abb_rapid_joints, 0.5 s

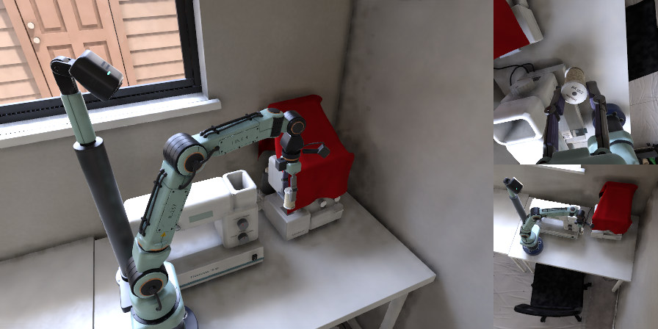R joints -7 20 10 80 21 80 -5, 388 76 337, 0 -1 -100, 1 -100 1, 30. Camera 52 -485 860, 30 77 -56, 93 -37 -2
MoveAbsJ [-7.2,19.9,9.6,79.5,21.2,80.0,-5.2], vmax, fine, tool0;
g_MoveTo 29.7;

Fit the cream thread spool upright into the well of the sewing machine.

MoveAbsJ [-28.5,16.0,8.9,78.6,31.5,85.0,5.2], vmax, fine, tool0;
g_MoveTo 18.9;
